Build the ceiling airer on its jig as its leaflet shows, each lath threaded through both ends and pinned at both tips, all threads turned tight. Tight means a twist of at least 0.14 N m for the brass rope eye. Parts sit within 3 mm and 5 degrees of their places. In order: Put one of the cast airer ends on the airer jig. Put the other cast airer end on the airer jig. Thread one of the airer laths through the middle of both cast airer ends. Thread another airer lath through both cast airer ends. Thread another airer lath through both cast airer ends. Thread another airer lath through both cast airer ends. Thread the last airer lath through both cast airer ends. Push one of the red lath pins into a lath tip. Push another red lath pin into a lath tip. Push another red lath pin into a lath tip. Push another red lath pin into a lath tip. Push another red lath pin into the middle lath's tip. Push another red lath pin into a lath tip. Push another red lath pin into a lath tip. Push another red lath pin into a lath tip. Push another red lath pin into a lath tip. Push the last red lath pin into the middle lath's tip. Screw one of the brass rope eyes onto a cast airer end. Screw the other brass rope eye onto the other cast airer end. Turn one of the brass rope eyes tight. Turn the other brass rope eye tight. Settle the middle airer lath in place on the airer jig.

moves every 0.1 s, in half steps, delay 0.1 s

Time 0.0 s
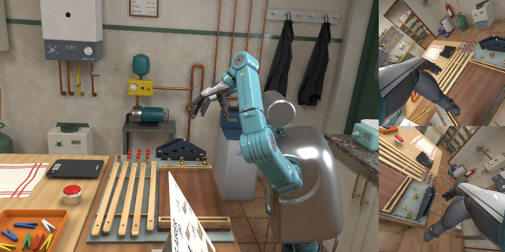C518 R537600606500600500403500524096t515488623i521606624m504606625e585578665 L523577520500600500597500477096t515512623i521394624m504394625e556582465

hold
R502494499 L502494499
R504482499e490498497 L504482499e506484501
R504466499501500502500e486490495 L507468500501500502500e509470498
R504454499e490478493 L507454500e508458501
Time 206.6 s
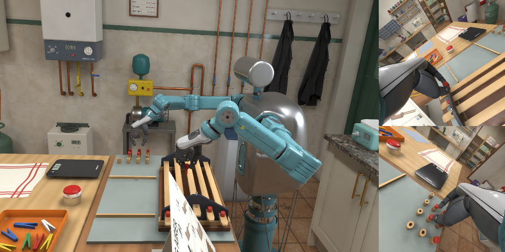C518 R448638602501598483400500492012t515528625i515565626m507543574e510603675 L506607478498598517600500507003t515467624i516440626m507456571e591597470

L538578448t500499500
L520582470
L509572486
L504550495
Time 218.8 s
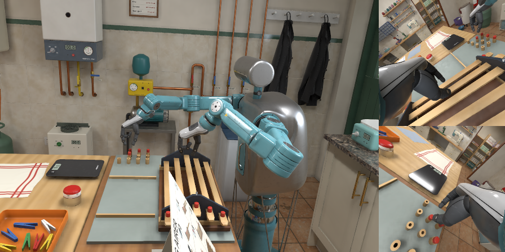C518 R437639601501598483400500492012t515528625i516566626m506544575e510602666 L506617530499598517600500507012t515472625i515434626m507456574e577593471

R502542499
R503550500
R500546500
R500536500
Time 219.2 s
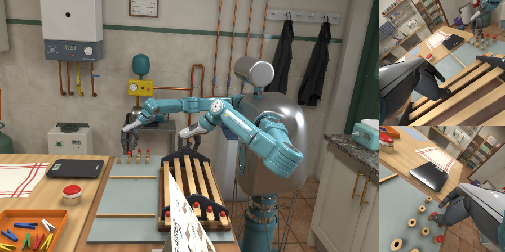C518 R437645601501598483400500492012t515528625i516566626m506544575e510605666 L505617530499598517600500507012t515472625i515434626m507456574e577593471

R500526500
hold
hold
R500500500
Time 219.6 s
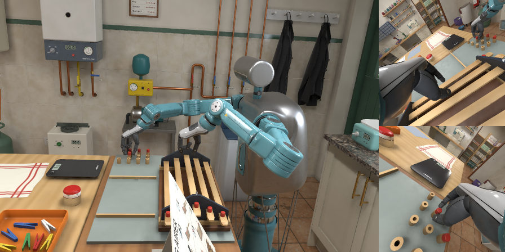C518 R437651601501598483400500492012t515528625i516566626m506544575e510608666 L506617530499598517600500507012t515472625i515434626m507456574e577593471

Rt500503500i500497500
Rt501511497i501489497m500500499
Rt500503500i500497500
Rt500506498i500494498
Rt501514495i502486495m500500497
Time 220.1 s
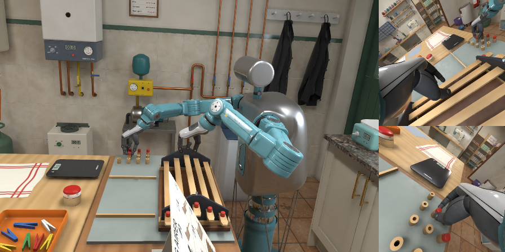C518 R437651601501598483400500492004t516533624i516560625m506544574e510608666 L506617530499598517600500507012t515472625i515434626m507456574e577593471

Rt502524491i504476490
R500488500t502521492i504479491m500500497
R500470500m500500497
R508450497t503518493i499482492m500500497
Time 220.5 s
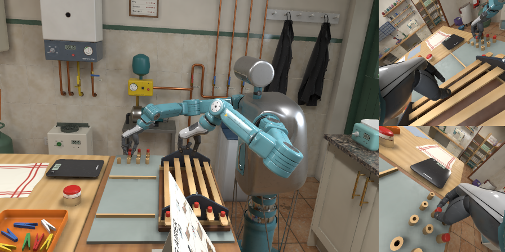C518 R437650601501598483400500492000t514536623i520558625m507544571e510608666 L505617530499598517600500507012t515472625i515434626m507456574e577593471

R521436491t505516494i500484493m500500497
R545438480t506514495i501486494m500500497
R574456469t506512496i502489496m500500497e499478518
R591468461t505510497i501490497m500500497e499482516
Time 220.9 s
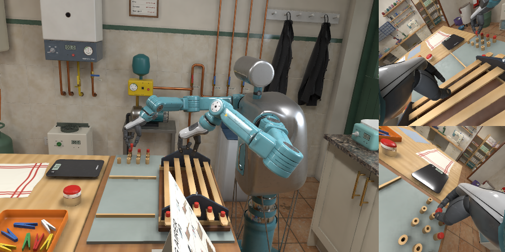C518 R442639599501598483400500492001t514535623i517559624m507544567e510603668 L505617530499598517600500507012t515472625i515434626m507456574e577593471

R597474459t503510497i500491497m500500497
R600474456t502509497
R600474456i501491497m500501498
R602474455
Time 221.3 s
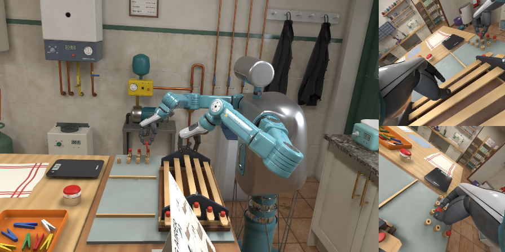C518 R462632591501598482400499492002t517535623i516559625m507544564e510600670 L506617530499598517600500507012t515472625i515434626m507456574e577593471

R600474456e499480468
R597476456t500510497i502490496e499478463
R591480458t500511497i502489496e501482459
R573496467
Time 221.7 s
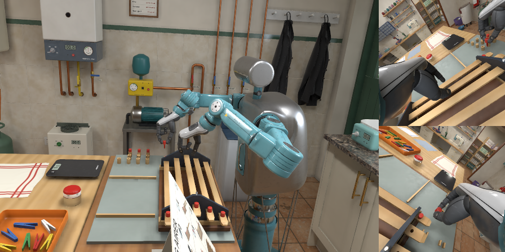C518 R482627582501598482400499492003t517535623i516559625m507545563e510597664 L506617530499598517600500507012t515472625i515434626m507456574e577593471

R548520481t500513496i502487496
R526534491
R509528496
R502518499t500510496i502489496
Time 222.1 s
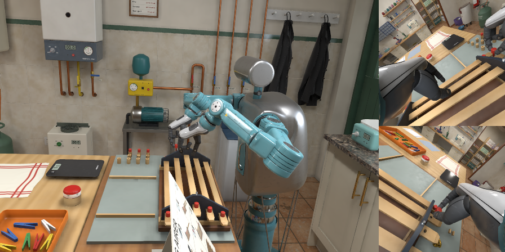C518 R494629577501598483400500492002t517535624i516559625m507545563e510598659 L506617530499598517600500507012t515472625i515434626m507456574e577593471

Rt499508497i501491497
Rt499507498i501493498
hold
Ri501492498
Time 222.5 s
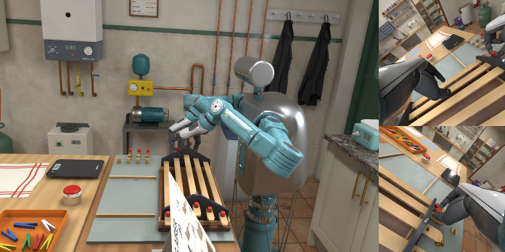C518 R494632577501598483400500492003t516534624i516559625m507545562e510599659 L506617530499598517600500507012t515472625i515434626m507456574e577593471

Rt500508498
Rt500507498
Rt500505499i501494498
Rt500503499i501496498m500500501
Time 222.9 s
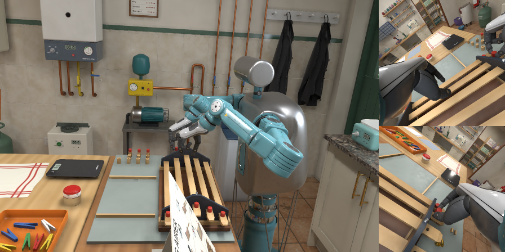C518 R494632577501598483400500492003t516534624i516559625m507545562e510599659 L506617530499598517600500507012t515472625i515434626m507456574e577593471

R500502500t499502499i500498499m500499503
R500510500t499501500i500499500m500499504
R500520500t500505499i501496499m500499504
R500528500t500509498i501491498m500500501
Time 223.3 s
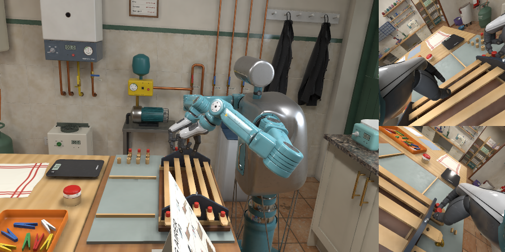C518 R494632577501598483400500492004t515533624i516560625m507544565e510600659 L506617530499598517600500507012t515472625i515434626m507456574e577593471

R501528502m500501499
R501524502t500507498i501492498m500501498
R500516500t500504499i501494498m500501498
R499508498t501503499i501496498
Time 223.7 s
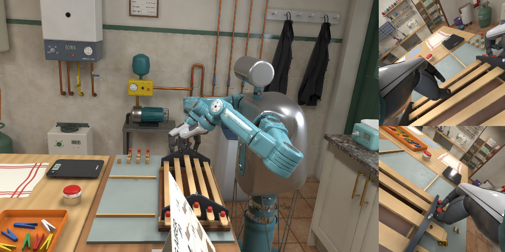C518 R494638577501598483400500492003t515535624i516560625m507545565e510603660 L506617530499598517600500507012t515472625i515434626m507456574e577593471

Rt500502499i500497499m500499501
R500500500i500498500m500499503
Rm500499504
Ri500497499
